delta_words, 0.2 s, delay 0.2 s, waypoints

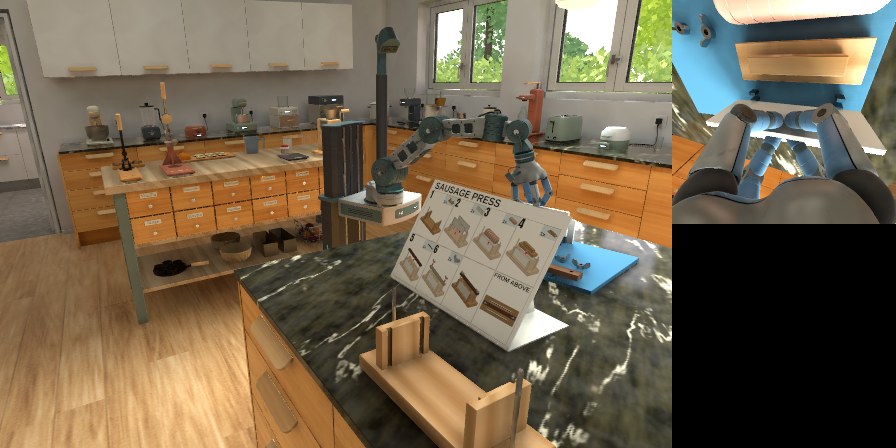R 633 437 1401, 24 96 -12, 14 9 99, 10, tips 0 -15 155, 15 0 155, 0 14 155, -15 0 155. Base. Camera 553, -1 32 95, 100 3 0

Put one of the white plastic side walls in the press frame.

R left 67 up 40 away 18 cw 13 tipright 4 close 10t500518489i472500480m500472481r529500480 B500500500
